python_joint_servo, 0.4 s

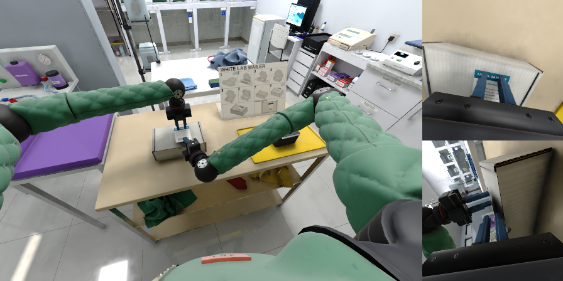R joints 77 38 -116 134 -22 -85 -162, 632 -23 916, 95 26 -20, -21 0 -98, 12. L joints 83 27 -93 101 82 -85 74, 744 -16 908, 0 0 -100, 0 -100 0, 24. Torso joints 686. Base. Head -14 47. Camera 140 -20 1444, 65 -16 -74, -24 -97 0
right.servo_j([1.340, 0.656, -2.021, 2.333, -0.382, -1.484, -2.825])
right.gripper.move(0.012)
left.servo_j([1.443, 0.470, -1.622, 1.762, 1.426, -1.482, 1.297])
left.gripper.move(0.024)
torso.move(0.686)
base.move(0.000, 0.000, 0.000)
head.move(-0.243, 0.821)

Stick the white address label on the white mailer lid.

right.servo_j([1.402, 0.812, -2.063, 2.391, -0.409, -1.368, -2.807])
left.servo_j([1.444, 0.483, -1.616, 1.809, 1.428, -1.493, 1.330])
